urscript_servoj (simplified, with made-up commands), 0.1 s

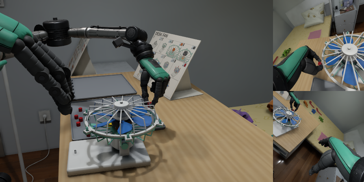R joints 107 79 -51 126 -80 90 -154, 420 -239 322, 0 0 -100, 91 42 0, 96, tips 15 -12 123, 21 106 124, 4 106 125, -13 107 122, -28 104 102. L joints 110 57 -95 87 111 -58 -13, 604 213 140, -13 -13 -98, -76 65 2, 4, tips 15 -33 124, 17 -58 126, 7 -45 62, -10 -43 56, -22 -42 51. Torso joints 158. Base. Camera 574 -510 442, -2 94 -34, 100 2 -1
right: servoj([1.8671, 1.3725, -0.8912, 2.1917, -1.3946, 1.5670, -2.6938])
right: rq_move(0)
right: set_thumb([0.015, -0.012, 0.123])
right: set_index([0.021, 0.106, 0.124])
right: set_middle([0.004, 0.106, 0.125])
right: set_ring([-0.013, 0.107, 0.122])
right: set_little([-0.028, 0.104, 0.102])
left: servoj([1.9234, 1.0019, -1.6517, 1.5138, 1.9394, -1.0079, -0.2205])
left: rq_move(245)
left: set_thumb([0.015, -0.033, 0.124])
left: set_index([0.017, -0.058, 0.126])
left: set_middle([0.007, -0.045, 0.062])
left: set_ring([-0.010, -0.043, 0.056])
left: set_little([-0.022, -0.042, 0.051])
set_torso([0.158])
set_base([0.000, 0.000, 0.0000])

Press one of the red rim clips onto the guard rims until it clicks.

left: servoj([1.9238, 1.0013, -1.6515, 1.5132, 1.9395, -1.0087, -0.2202])
left: rq_move(234)
left: set_thumb([0.015, -0.030, 0.125])
left: set_index([0.016, -0.061, 0.126])
left: set_middle([0.006, -0.045, 0.063])
left: set_ring([-0.010, -0.044, 0.056])
left: set_little([-0.022, -0.042, 0.052])
set_base([0.000, 0.000, -0.0001])
